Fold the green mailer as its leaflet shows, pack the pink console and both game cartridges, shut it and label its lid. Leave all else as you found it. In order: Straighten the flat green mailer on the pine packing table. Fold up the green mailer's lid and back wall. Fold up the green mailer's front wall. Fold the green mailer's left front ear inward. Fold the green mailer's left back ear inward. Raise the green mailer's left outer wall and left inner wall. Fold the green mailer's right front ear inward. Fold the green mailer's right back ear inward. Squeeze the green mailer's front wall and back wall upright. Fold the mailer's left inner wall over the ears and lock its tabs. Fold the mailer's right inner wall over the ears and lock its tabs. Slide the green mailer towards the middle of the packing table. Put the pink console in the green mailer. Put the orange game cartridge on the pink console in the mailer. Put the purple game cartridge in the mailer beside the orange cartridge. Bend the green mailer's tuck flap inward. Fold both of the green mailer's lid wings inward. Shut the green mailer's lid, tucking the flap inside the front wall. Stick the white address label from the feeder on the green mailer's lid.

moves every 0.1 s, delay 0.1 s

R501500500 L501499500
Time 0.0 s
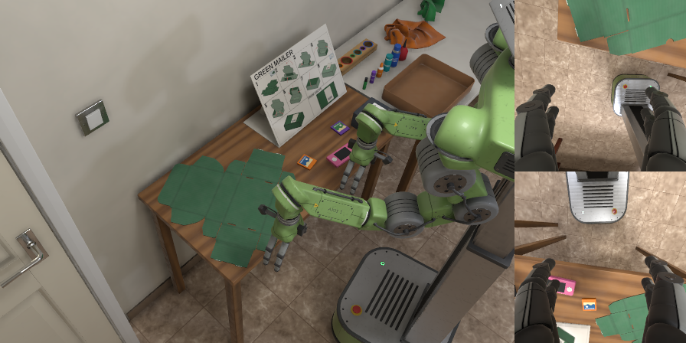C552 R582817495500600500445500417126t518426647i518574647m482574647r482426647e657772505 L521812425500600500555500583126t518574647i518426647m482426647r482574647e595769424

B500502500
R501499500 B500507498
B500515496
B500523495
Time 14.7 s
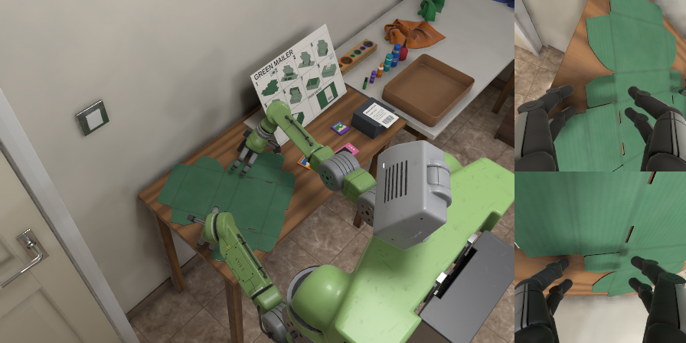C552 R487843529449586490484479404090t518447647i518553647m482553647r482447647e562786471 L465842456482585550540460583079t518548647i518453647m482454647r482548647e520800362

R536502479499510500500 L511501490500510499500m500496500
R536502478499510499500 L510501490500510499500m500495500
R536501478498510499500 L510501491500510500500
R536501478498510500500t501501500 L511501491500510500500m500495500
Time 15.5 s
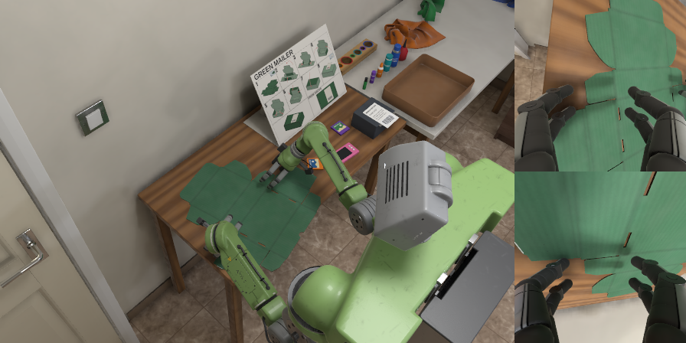C552 R516843513448585505458480412090t518448647i518553647m482553647r482447647e585804444 L474842450496585553561460569079t518548647i518453647m482453647r482548647e523800356

R534501477499510499500 L513502493500510499500
R531501479499509499500 L512502494500510499500m500495500
R514500490499506500500 L503502501
R498500503t500498501 L494501507500502499500
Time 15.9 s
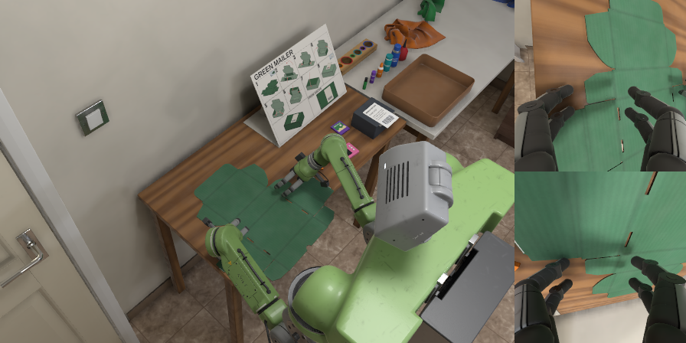C552 R529843505450586512445479419089t519448646i518553647m482553647r482447647e593807430 L479841447503585553570461559079t518548647i518453647m482452646r482548647e524800354

R493500507 L493501507m500496500
hold
L499501500m500497500
hold
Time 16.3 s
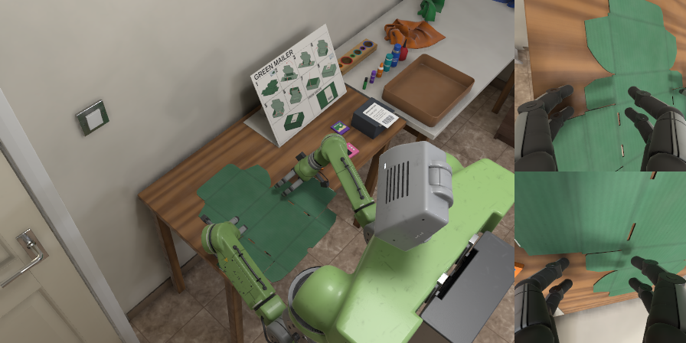C552 R528843506450586512444479420090t519447647i518553647m482553647r482447647e593807431 L477841449505585552571461558079t518548647i518453647m482451646r482548647e522800357

L500501500
R500501501 L500501501 B499500500
R499501503 L499501503 B497501500
R498501505 L498501505m500498501 B495502500
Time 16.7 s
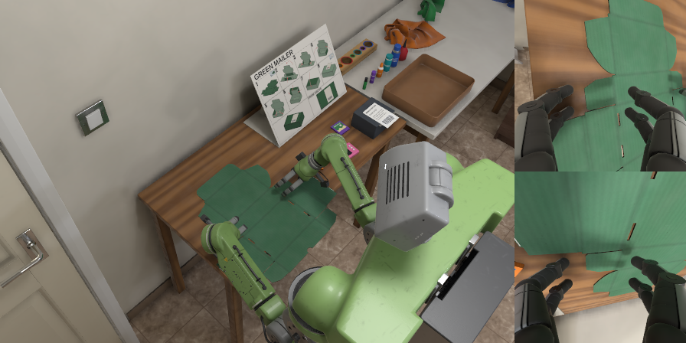C552 R528843506450586512444479420090t519448647i518553647m482553647r482447647e593807431 L477841449505585552571460558079t518548647i518453647m482451646r482548647e522800357

R497501506 L497501507 B493503500
R496501508 L496501509 B491504500
R496501510 L496502510 B489505500
R495501512 L496502512 B488505500
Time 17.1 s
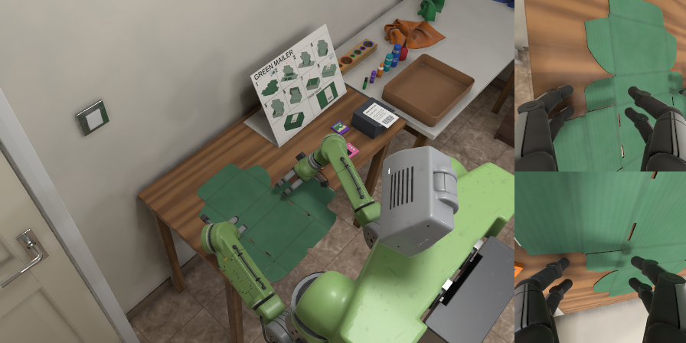C552 R528843506450586512444479420090t519448647i518553647m482553647r482447647e592806431 L477841449505585552571461558079t518548647i518453647m482451647r482548647e521800357

R494501512 L495502513m500498500 B487506500
R494501513 L495501514 B486506500
R494501514t500498500 L495501514 B485506500
R494501514 L495501514 B485506500
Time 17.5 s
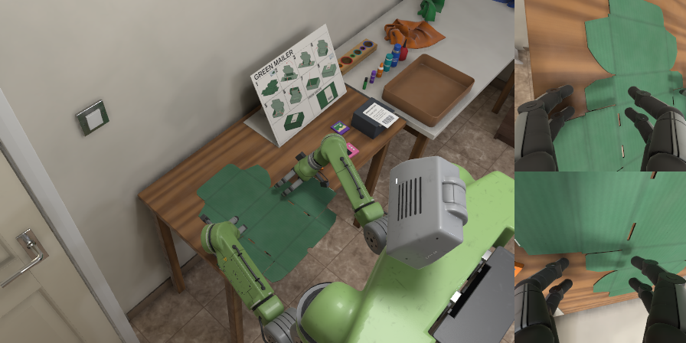C552 R528843506450586512444479420090t519447647i518553647m482553647r482447647e592805431 L477841449505585552571461558079t518548647i518453647m482452647r482548647e520799356

R495501514 L495501514 B486507500
R495501514 L495501514 B486506500
R494501513 L494501513 B487506501
R495501512 L495501512 B488505501
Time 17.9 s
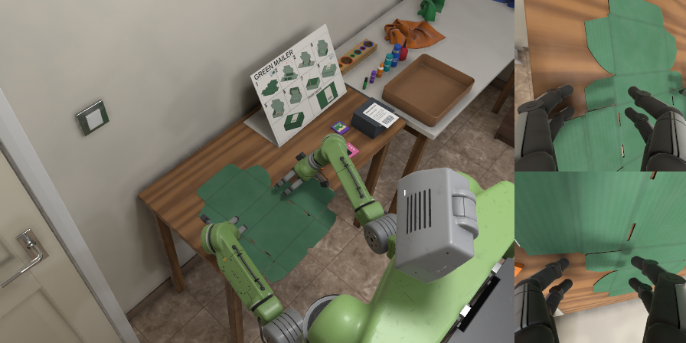C552 R528843506450586512444479420091t518447647i518553647m482553647r482447647e592804430 L477841449505585552571460558079t518548647i518453647m482452647r482548647e520797355

R496501510t500499500 L496501510 B489505500
R496501509 L497501509 B490504500
R497501507 L498501507 B492503500
R498501505t500500499 L499501504 B495502500
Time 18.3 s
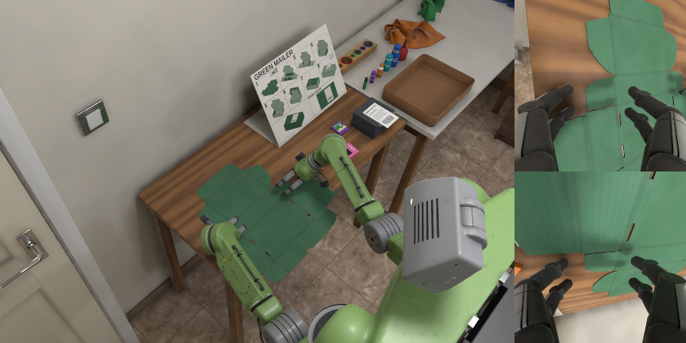C552 R528843506450586512444479420092t518446647i518553647m482553647r482447647e592802430 L477841449505585552571460558079t518548647i518453647m482453647r482548647e519796354

L499501502 B497501500
Rt500501500 L500501501
R500500500
Lm500496500
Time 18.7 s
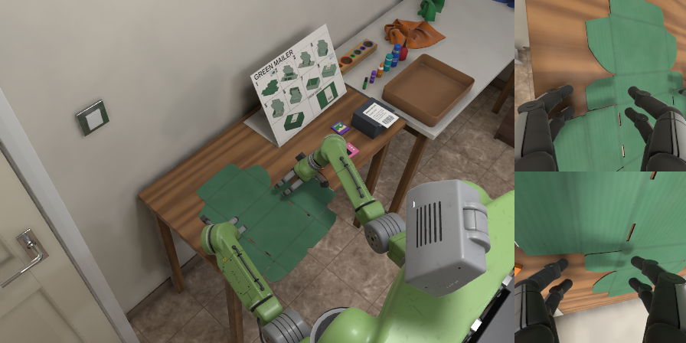C552 R528843506450586512444479420091t518446646i518553647m482553647r482447647e592802430 L477841449505585552571460558079t518548647i518453647m482453647r482548647e519796354

hold
hold
R499490489500500498500 L496491502503499496500
R498482478501501495500t501501501 L491485504506497492500
R498484465501502492500 L488486504509496489500m500499500
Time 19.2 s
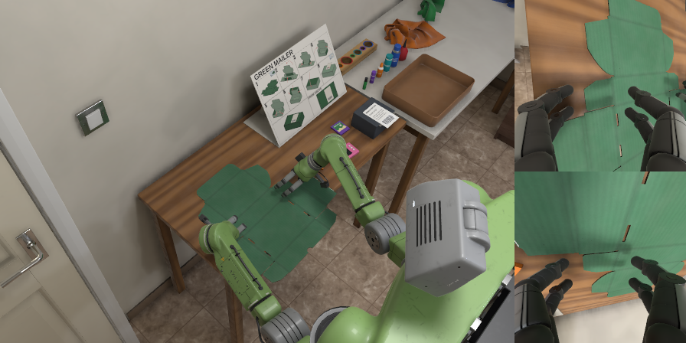C552 R528840503452587513443480420090t518447646i518553647m482553647r482447647e592802429 L476839450507584554569456558079t518548647i518453647m482450647r482548647e518795354

R499494454501503490500t501500500 L488493502511496487500m500502500
R499499449501503488500 L487495502511496486500
R499500449501503488500t500499500 L487496502511496485500
R499500450501503488500 L488497504511495486500
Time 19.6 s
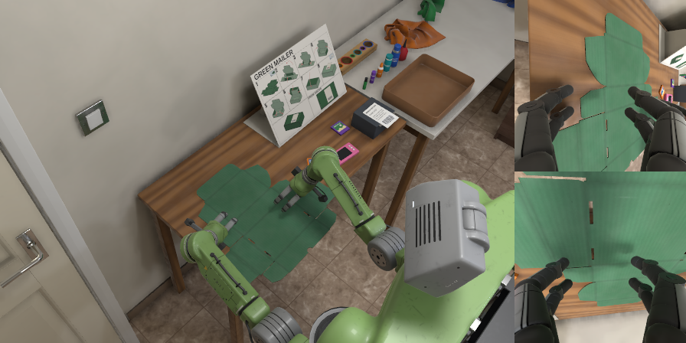C552 R528838485466593517437491423090t519447647i518553647m482553647r482447647e593802417 L471836452519572566555436554079t518548647i518453647m482451647r482548647e513794354

R500502450500503489500 L488498504511495486500m500501500
R503507451500502493500 L489498503511496486500
R505513456 L488497503511496486500
R504516472 L489497503511495486500
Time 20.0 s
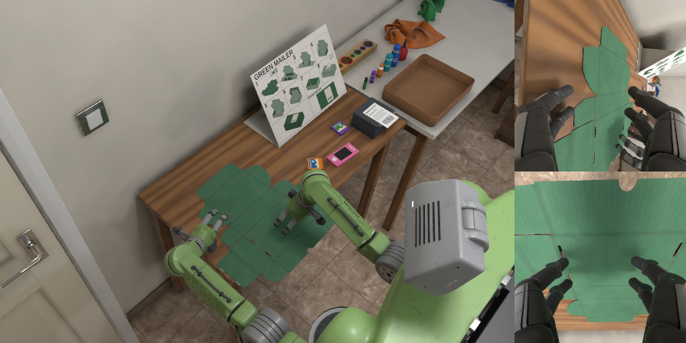C552 R529841465479596519434500425091t519447647i518553647m482553647r482447647e597802406 L466835454528556578536418545079t518548647i518453647m482452647r482548647e507795354

R502516490 L489497503511495486500
R501515499 L489499504511495486500
R500514500 L490498505511496487500
R501510500 L497500506510497491500
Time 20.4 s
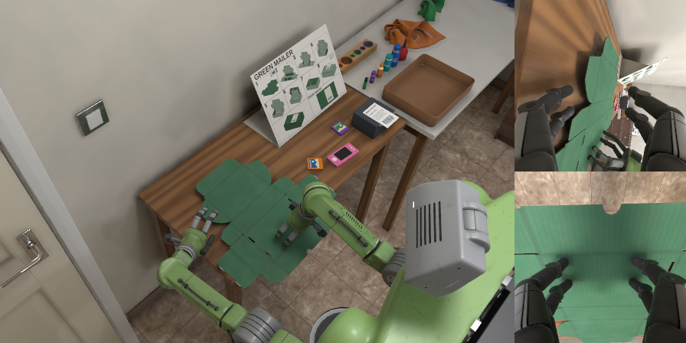C552 R530847460479596518434500425091t519447647i518553647m482553647r482447647e601805401 L461834456532536588515407533079t518548647i518453647m482452647r482548647e502796354

R501506499 L506501511509499495500
Rr500501500 L516502523507503497500
Rt499501499 L523501535506506498500
L527501541505507498500
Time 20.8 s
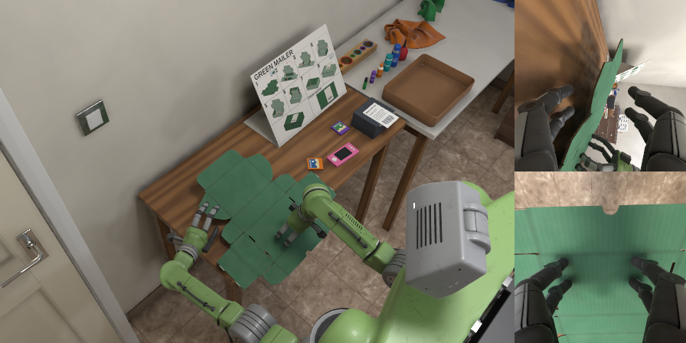C552 R530847460479596519434500425091t519446647i518553647m482553647r482446646e601805401 L464833463535522591508402521079t518548647i518453647m482452647r482548647e499797358

R501505500499500499500 L525501538504506499500
R501502500498500498500 L516499523
R500497500496500497500 L506499508500501500500
R499490500495500495500r500501501
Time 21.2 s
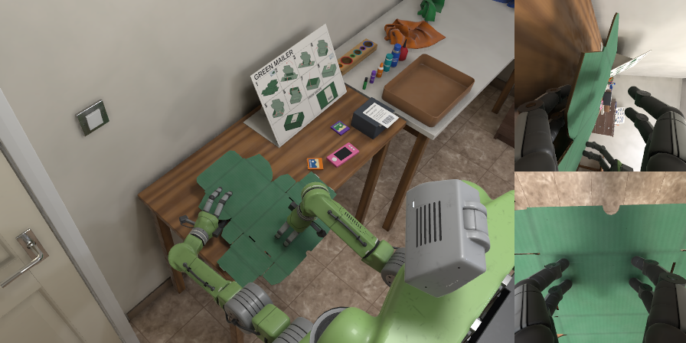C552 R530847460480597517434500425090t518447646i518553647m482553647r482447646e601805402 L473834476542517589508402516079t518548647i518453647m482452647r482548647e496792369

R495485504495500493500
R482487516493500491500
R469492528491500490500
R474500524492500491500
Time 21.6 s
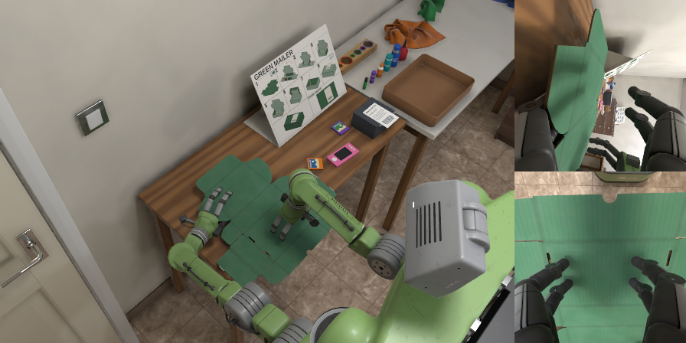C552 R525843464491599508434500425090t518447646i518553647m482553647r482448647e591799410 L473833476542518589508402516079t518548647i518453647m482452647r482548647e496792370

R487509511494500493500r500499500e475486521 L501500499
R498513501e491495508 L503496497503502502500
R502509498 L506492494506504505500
R503509498500500500500 L506491494507505507500m500503500
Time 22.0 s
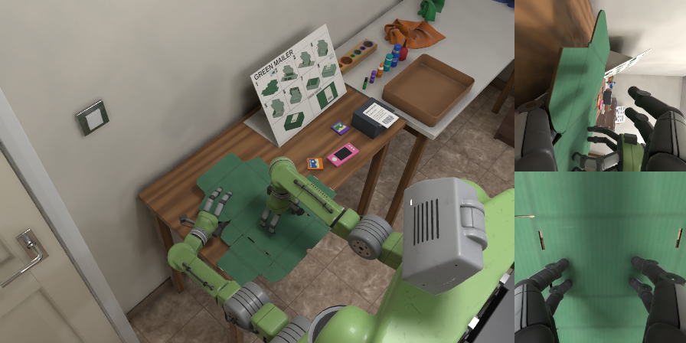C552 R519846469500600500434500425090t518447646i518553647m482553647r482447647e579792420 L473833476543516589510401513079t518548647i518453647m482449646r482548647e496792369

R502511499 L506491495507505506500
R501511499 L503494497505503504500m500506501
Lm500507501
Rm500499500 L501498500m500508501
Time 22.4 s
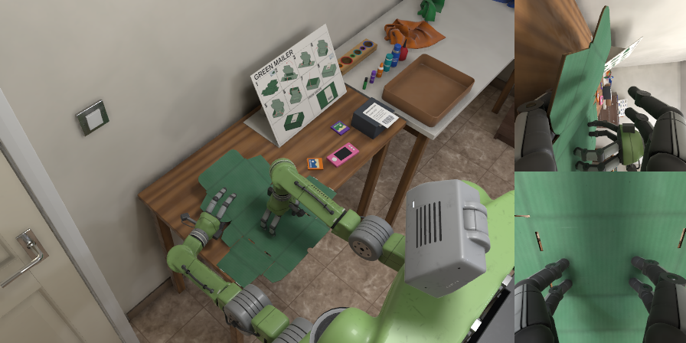C552 R519847469499600500434500425090t518447646i518553647m482553647r482447647e579793420 L475831474547512588518402504079t518548647i518452647m482447646r482548647e496793369

Lm500509500
Lm500510500
Rr500501500 Lm500511500
hold
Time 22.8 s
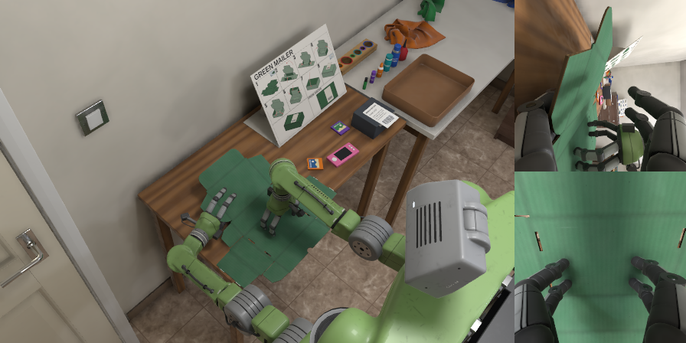C552 R519847469499600500434500425090t518447646i518553646m482553647r482446646e579793420 L475830474547512588518402504079t518548647i518452647m482449646r482548647e496793369

Lm500511500
R502508499
L505493496503503505500m500511500
R502509499 L511487491507506510500
